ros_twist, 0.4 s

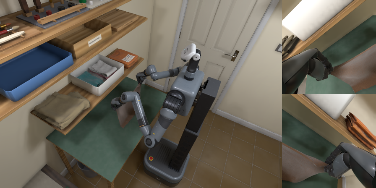R 481 -139 254, -2 0 -100, 99 -15 -2, 0, tips 16 32 123, 24 50 125, 6 49 125, -13 48 121. L 488 226 253, -2 -1 -100, -100 -4 2, 0, tips 14 -47 120, 24 -48 123, 6 -60 125, -13 -50 121. Base. Camera -58 998 1365, 29 -64 -71, -88 -47 7

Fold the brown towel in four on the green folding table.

right_twist: {linear: {x: 0.079, y: -0.001, z: -0.050}, angular: {x: -0.02, y: -0.18, z: 0.04}}
right_gripper: {position: 0.000}
right_thumb: {thumb_x: 0.000, thumb_y: 0.000, thumb_z: 0.000}
right_index: {index_x: 0.000, index_y: 0.000, index_z: 0.000}
right_middle: {middle_x: 0.000, middle_y: 0.000, middle_z: 0.000}
right_ring: {ring_x: 0.000, ring_y: 0.000, ring_z: 0.000}
left_twist: {linear: {x: 0.079, y: -0.002, z: -0.050}, angular: {x: 0.01, y: -0.18, z: -0.04}}
left_gripper: {position: 0.000}
left_thumb: {thumb_x: 0.000, thumb_y: 0.000, thumb_z: 0.000}
left_index: {index_x: 0.000, index_y: 0.000, index_z: 0.000}
left_middle: {middle_x: 0.000, middle_y: 0.000, middle_z: 0.000}
left_ring: {ring_x: 0.000, ring_y: 0.000, ring_z: 0.000}
cmd_vel: {linear: {x: 0.000, y: 0.000}, angular: {z: 0.000}}
